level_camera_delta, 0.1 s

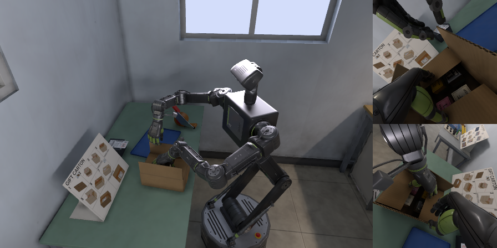R -171 951 1205, 10 97 24, -37 26 -89, 17, tips 15 31 124, 21 63 126, 4 62 126, -12 63 122, -27 65 109. L -146 1072 1098, -1 100 0, 97 1 -24, 96, tips 16 9 123, 21 -106 124, 4 -105 125, -12 -107 122, -28 -105 102. Base. Camera 1177, -1 57 82, 100 1 0

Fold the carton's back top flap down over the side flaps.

R535494533504496498499t500500500i500500500m500500500r500499500l500500499 L500502500500500500500t499499501i500500500m500498500r500500500l499500500 B500500500
